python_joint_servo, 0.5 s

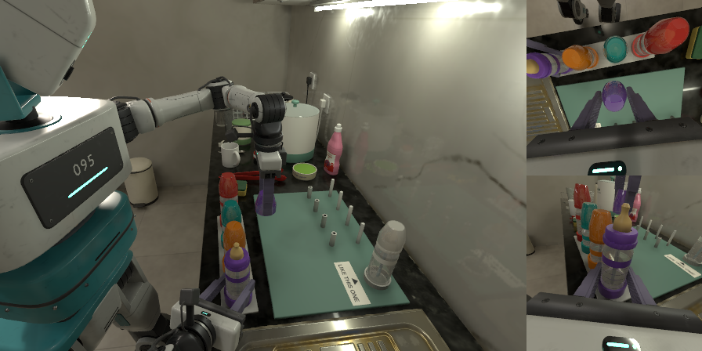R joints 56 49 -90 115 -76 11 -47, 403 36 57, 21 91 -36, 98 -22 0, 53. L joints 98 47 -87 105 -83 97 -107, 445 213 161, 0 1 -100, -25 97 1, 57. Torso joints 385. Base. Camera 498 -359 589, -9 86 -51, 99 12 3
right.servo_j([0.977, 0.860, -1.563, 2.000, -1.334, 0.192, -0.825])
right.gripper.move(0.053)
left.servo_j([1.709, 0.826, -1.522, 1.841, -1.445, 1.695, -1.866])
left.gripper.move(0.057)
torso.move(0.385)
base.move(0.000, 0.000, 0.000)

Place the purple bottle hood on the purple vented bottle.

right.servo_j([0.982, 0.859, -1.568, 1.999, -1.339, 0.194, -0.818])
right.gripper.move(0.044)
left.servo_j([1.789, 0.525, -1.449, 1.791, -1.333, 1.753, -1.592])
left.gripper.move(0.056)
